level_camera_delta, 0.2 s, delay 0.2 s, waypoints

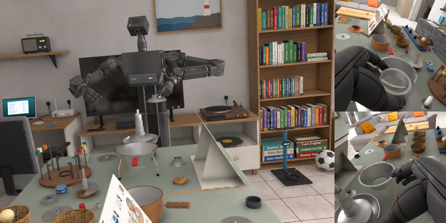R -419 255 1738, 79 62 -1, -1 0 -100, 81, tips 13 -10 103, 18 89 104, 3 90 105, -11 90 102, -24 88 86. L -78 256 1702, -78 60 -16, -21 -1 98, 27, tips 13 -17 104, 12 -75 106, 5 -38 52, -9 -36 47, -18 -35 43. Base. Camera 1348, -2 20 98, 100 8 0

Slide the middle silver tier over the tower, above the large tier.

R534528524500499500500t500500500i500500500m500500500r500500500l500500500 L450509493500501500486t502488498i501512500m500500500r500500500l500500500 B500499500
